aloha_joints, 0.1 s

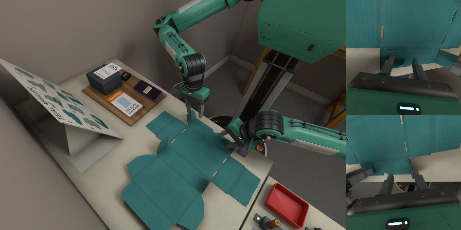R joints 44 43 -58 112 66 -87 60, 508 -163 78, 2 24 -97, -5 -97 -24, 51. L joints 45 26 -67 100 63 -74 60, 516 -5 30, 0 -43 -90, -4 -90 43, 47. Torso joints 764. Base. Camera 956 38 626, -53 -36 -77, -63 78 6
[0.787, 0.452, -1.161, 1.744, 1.096, -1.286, 1.042, 0.42, 0.770, 0.751, -1.010, 1.954, 1.150, -1.511, 1.050, 0.46, 0.764, 0.000, 0.000, 0.000]

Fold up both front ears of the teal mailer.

[0.788, 0.441, -1.161, 1.726, 1.114, -1.287, 1.029, 0.45, 0.706, 0.710, -1.000, 1.907, 1.151, -1.384, 1.004, 0.42, 0.763, 0.000, 0.000, 0.000]
